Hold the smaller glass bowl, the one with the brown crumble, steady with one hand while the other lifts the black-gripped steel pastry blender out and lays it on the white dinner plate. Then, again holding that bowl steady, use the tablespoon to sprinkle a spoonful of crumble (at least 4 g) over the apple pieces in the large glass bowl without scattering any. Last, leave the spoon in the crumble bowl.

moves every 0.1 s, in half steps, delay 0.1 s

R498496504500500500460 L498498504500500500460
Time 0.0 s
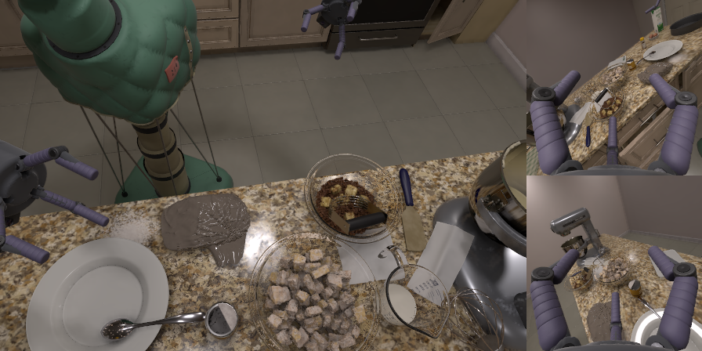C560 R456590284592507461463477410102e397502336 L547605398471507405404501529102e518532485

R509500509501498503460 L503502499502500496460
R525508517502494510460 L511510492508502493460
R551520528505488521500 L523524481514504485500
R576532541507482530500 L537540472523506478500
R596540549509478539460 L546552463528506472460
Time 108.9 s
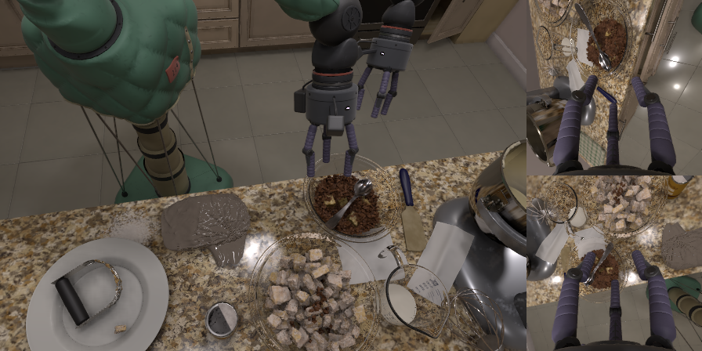C560 R541619325512585448409489461061e458522360 L575631372491582443425531558058e520537453

hold
hold
hold
hold
hold
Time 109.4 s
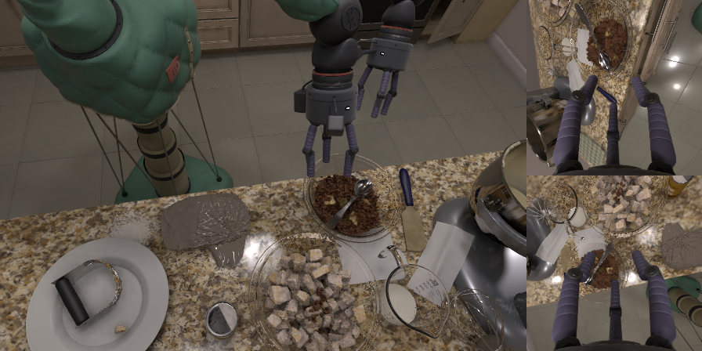C560 R541619325512585448409489461061e458522360 L575631372491582443425531558058e520537453

hold
hold
hold
hold
hold
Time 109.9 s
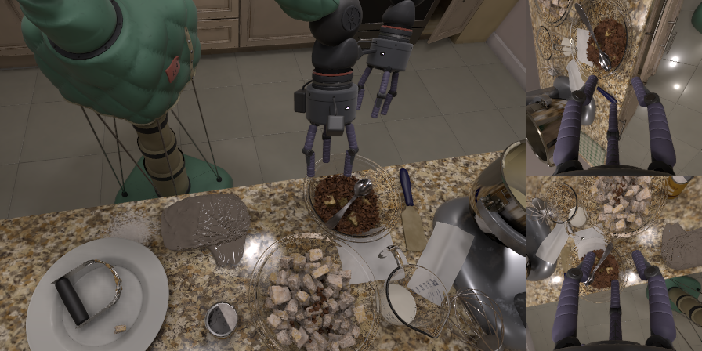C560 R541619325512585448409489461061e458522360 L575631372491582443425531558058e520537453

hold
hold
hold
hold
hold
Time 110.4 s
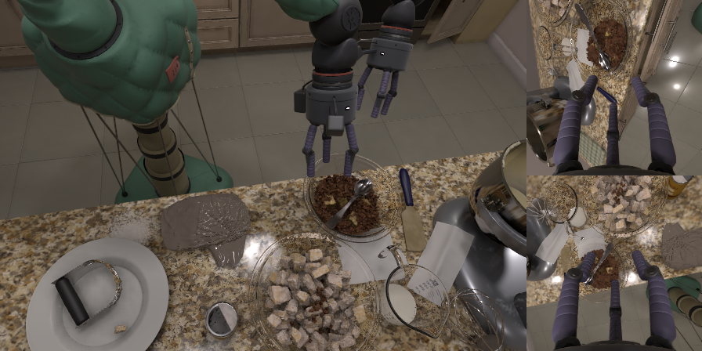C560 R541619325512585448409489461061e458522360 L575631372491582443425531558058e520537453

done
